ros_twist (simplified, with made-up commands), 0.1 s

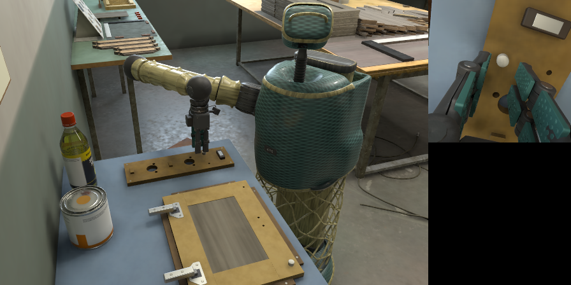R 455 -142 58, 1 -1 -100, 46 89 0, 32. Base. Camera 1223 708 778, -60 -60 -53, -71 71 0

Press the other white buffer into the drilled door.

twist: {linear: {x: 0.000, y: 0.000, z: 0.000}, angular: {x: 0.00, y: 0.00, z: 0.00}}
gripper: {position: 0.032}
cmd_vel: {linear: {x: 0.000, y: 0.000}, angular: {z: 0.00}}
